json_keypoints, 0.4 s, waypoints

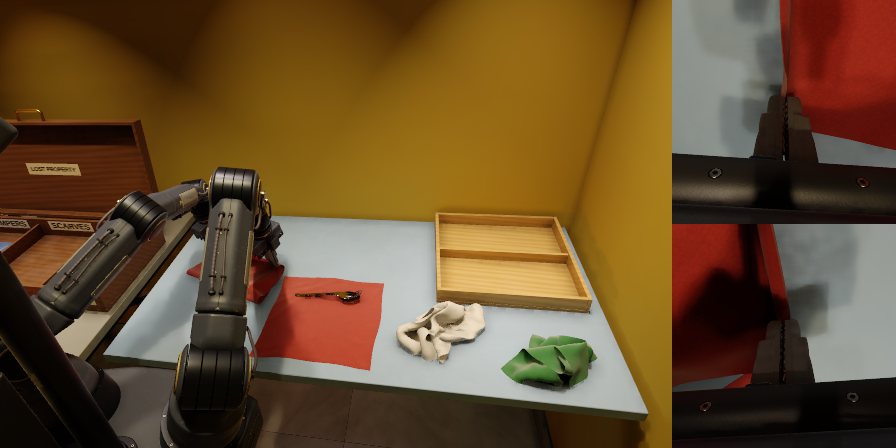R 606 -115 824, 18 -8 -98, 90 -39 20, 2. L 672 78 823, 18 -8 -98, -90 39 -20, 2. Base. Camera -357 -533 1634, 81 18 -56, 17 -98 -7
{"right": {"points": [583.4, -106.1, 941.4, 595.9, -111.0, 821.7, 615.2, -119.5, 826.0]}, "left": {"points": [650.5, 88.1, 940.7, 662.4, 82.2, 821.0, 681.9, 73.7, 825.3]}, "base": [0.0, 0.0, 0.000]}

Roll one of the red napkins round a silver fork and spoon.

{"right": {"points": [585.9, -106.9, 931.0, 599.5, -112.9, 811.5, 617.4, -120.7, 815.6]}, "left": {"points": [652.3, 86.7, 930.3, 665.6, 80.8, 810.7, 683.6, 73.0, 814.8]}, "base": [0.1, 0.1, 0.000]}
